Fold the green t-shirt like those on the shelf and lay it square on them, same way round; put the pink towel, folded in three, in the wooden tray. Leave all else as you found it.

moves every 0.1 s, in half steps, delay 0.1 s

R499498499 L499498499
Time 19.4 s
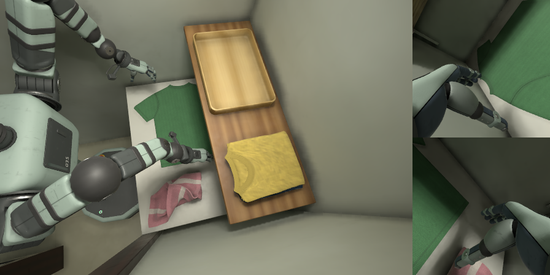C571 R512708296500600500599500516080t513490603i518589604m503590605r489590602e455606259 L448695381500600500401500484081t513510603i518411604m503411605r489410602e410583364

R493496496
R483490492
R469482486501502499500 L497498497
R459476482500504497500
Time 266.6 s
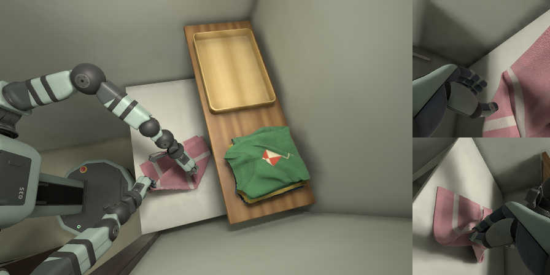C571 R464710265528596501519493598000t512530605i515542605m502539606r489538603e429607204 L501711286514599502424510564034t513484605i518438605m503438605r489437602e424633335

L434486529493470502500
L435492522495470503500e477486541
L439496515496470504500
L444500509497470503500
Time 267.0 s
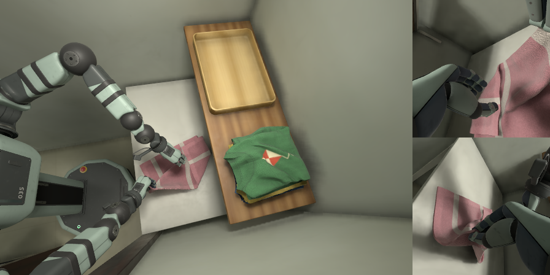C571 R464710265528596501519493598000t512530605i515542605m502539606r489538603e429607204 L485709292512599500410511542034t513484605i518438605m503438605r489437602e417626348

L447504506497470503500
L449506503497470503500
L448510502499470501500
L448512502499472501500
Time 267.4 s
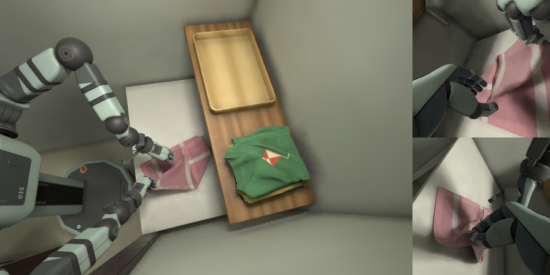C571 R464710265528596501519493598000t512530605i515542605m502539606r489538603e429607204 L474710294511599500403510521034t513484605i518438605m503438605r489437602e417623348

L449514500499470501500
L450516499499470501500
L450518499499470501500
L452520497497470503500
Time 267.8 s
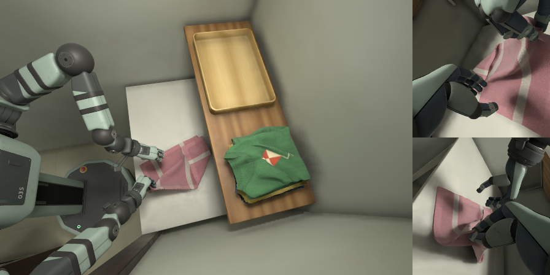C571 R464710265528596501519493598000t512530605i515542605m502539606r489538603e429607204 L463714294510600501400510499034t513484605i518438605m503438605r489437602e420623340

L454524494497470503500e525520445
L456534490499474501500
L455544484499480501500e524526428
L462546482499486501500e518520425
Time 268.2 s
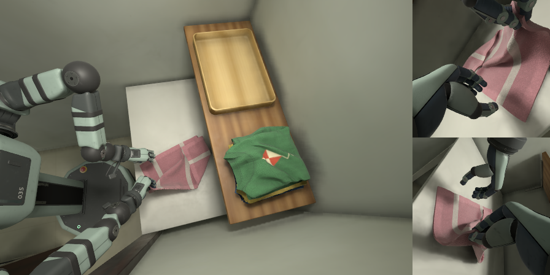C571 R464710265528596501519493598000t512530605i515542605m502539606r489538603e429607204 L455720292508600502402508481034t513484605i518438605m503438605r489437602e424626331

L472542483500490500500e515526438
L482534487500494500500e509520454
L485526492500496503500e504514469
L491512498
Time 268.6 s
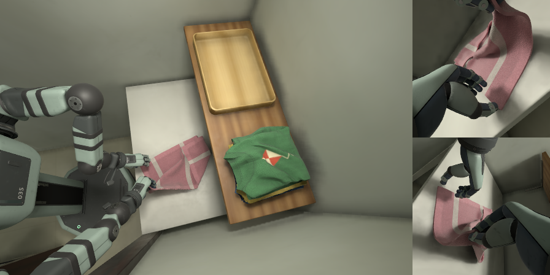C571 R464710265528596501519493598000t512530605i515542605m502539606r489538603e429607204 L450729289507600502404507475034t513484605i518438605m503438605r489437602e427631315

L496502499
hold
hold
L499502499499498499500
L501504499499494499500
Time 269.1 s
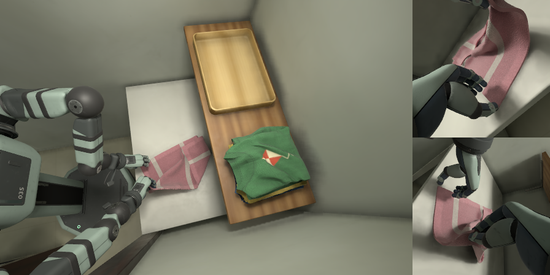C571 R464710265528596501519493598000t512530605i515542605m502539606r489538603e429607204 L449730288507600501404507474034t513484605i518438605m503438605r489437602e427631315

L501508499500492500500
L501510499500492500500e500504476
L501512499501492499500e500502470
L504510498501492499500e500504476
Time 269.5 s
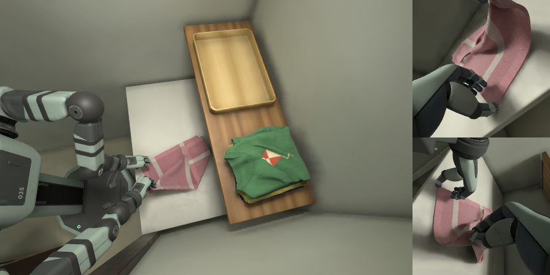C571 R464710265528596501519493598000t512530605i515542605m502539606r489538603e429607204 L450732288507600502406508468034t513484605i518438605m503438605r489437602e427632310

L501510499500492500500e501506484
L500508500500494500500
hold
hold
